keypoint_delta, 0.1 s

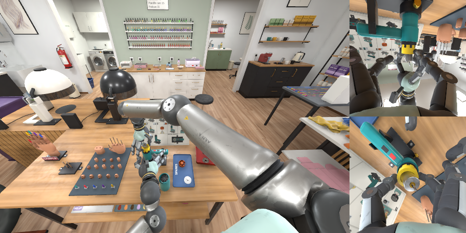R -182 586 475, 9 99 -8, -61 -1 -79, 38, tips 0 -29 144, 23 77 145, 0 27 146, -23 78 145. L -154 577 393, -27 34 90, -96 -1 -28, 61, tips 0 40 145, 23 -101 131, 0 -39 147, -23 -101 131. Base. Head -24 36. Camera 733, 0 59 80, 100 0 0

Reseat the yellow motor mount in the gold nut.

R499501499499500498505501504t500499500i500500499m500500501r500500500 L500500500495500499504500502t500500500i500498498m500500500r500498498 B500500500 E501500
